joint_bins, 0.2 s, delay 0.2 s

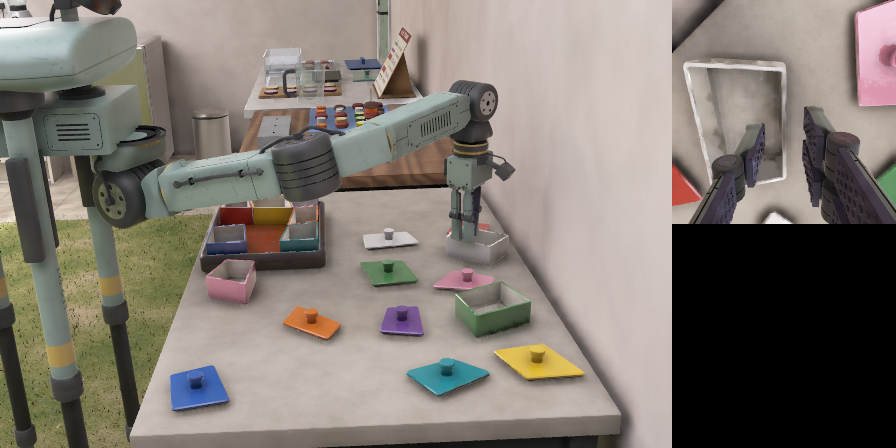R joints 30 103 -86 72 -79 97 79, 831 69 887, -1 0 -100, -60 -80 0, 28. Torso joints 582. Base. Camera 635 -1287 1409, -4 94 -35, 100 3 -4

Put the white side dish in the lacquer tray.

128 127 127 129 127 126 128 0 128 128 128 128
